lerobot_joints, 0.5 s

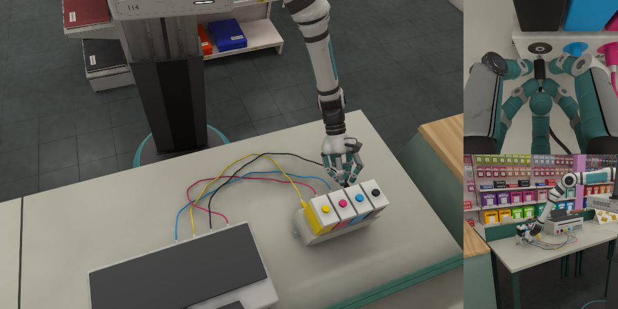R joints -56 86 66 78 -35 106, 565 508 63, 74 9 -67, -47 -65 -60, 23, tips 0 -28 147, 27 -9 147, 6 6 146, 12 -17 93, -8 -4 145. Torso joints 940. Camera 920 45 897, -51 13 -85, 19 98 4
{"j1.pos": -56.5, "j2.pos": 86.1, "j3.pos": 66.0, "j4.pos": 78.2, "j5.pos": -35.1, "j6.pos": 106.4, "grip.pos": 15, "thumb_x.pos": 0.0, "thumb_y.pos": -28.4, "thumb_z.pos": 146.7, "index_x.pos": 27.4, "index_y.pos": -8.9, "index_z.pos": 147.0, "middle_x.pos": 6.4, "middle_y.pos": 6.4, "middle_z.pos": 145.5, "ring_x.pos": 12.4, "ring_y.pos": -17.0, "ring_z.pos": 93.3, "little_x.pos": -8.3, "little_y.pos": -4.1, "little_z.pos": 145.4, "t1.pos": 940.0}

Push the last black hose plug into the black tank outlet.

{"j1.pos": -55.7, "j2.pos": 88.2, "j3.pos": 61.6, "j4.pos": 82.7, "j5.pos": -35.0, "j6.pos": 102.0, "grip.pos": 5, "thumb_x.pos": 0.0, "thumb_y.pos": -28.4, "thumb_z.pos": 146.7, "index_x.pos": 27.3, "index_y.pos": -9.0, "index_z.pos": 147.1, "middle_x.pos": -1.4, "middle_y.pos": -0.3, "middle_z.pos": 139.7, "ring_x.pos": 12.8, "ring_y.pos": -17.1, "ring_z.pos": 93.2, "little_x.pos": 0.4, "little_y.pos": 1.0, "little_z.pos": 139.6, "t1.pos": 940.0}
